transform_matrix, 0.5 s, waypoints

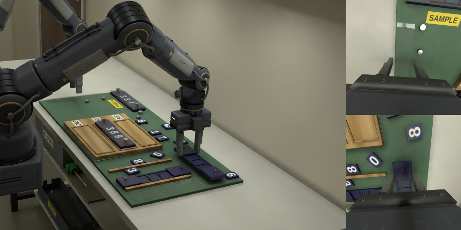R 572 -212 39, 0 0 -100, 100 0 0, 48. L 440 385 55, 0 0 -100, 0 -100 0, 57. Base. Camera -213 -1474 726, 46 81 -36, 88 -48 6
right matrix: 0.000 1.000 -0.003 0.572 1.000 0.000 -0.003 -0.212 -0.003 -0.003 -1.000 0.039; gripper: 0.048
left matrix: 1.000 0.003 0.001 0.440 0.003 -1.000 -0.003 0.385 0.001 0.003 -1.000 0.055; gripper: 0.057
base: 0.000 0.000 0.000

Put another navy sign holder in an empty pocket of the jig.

right matrix: -0.001 1.000 -0.004 0.548 1.000 0.001 -0.004 -0.127 -0.004 -0.004 -1.000 0.075; gripper: 0.039
left matrix: 1.000 0.003 0.002 0.440 0.003 -1.000 -0.003 0.385 0.002 0.003 -1.000 0.055
